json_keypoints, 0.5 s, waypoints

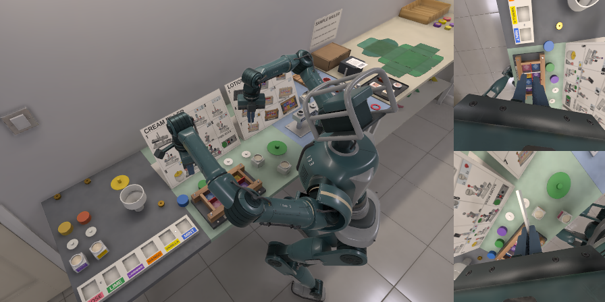R 405 -126 254, 0 0 -100, -93 -37 0, 3. L 500 250 310, -1 0 -100, 65 -76 0, 13. Base. Camera 126 756 1056, 28 -62 -73, -93 -37 -5
{"right": {"points": [404.5, -126.2, 374.1, 415.3, -122.1, 254.1, 394.1, -130.7, 254.1]}, "left": {"points": [501.1, 250.7, 429.6, 511.1, 237.8, 309.6, 489.6, 262.8, 309.6]}, "base": [0.0, 0.0, 0.000]}

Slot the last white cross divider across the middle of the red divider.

{"right": {"points": [407.1, 49.3, 282.8, 414.0, 56.0, 162.8, 400.5, 41.3, 162.8]}, "left": {"points": [501.4, 250.6, 429.4, 511.3, 237.6, 309.4, 489.9, 262.6, 309.5]}}
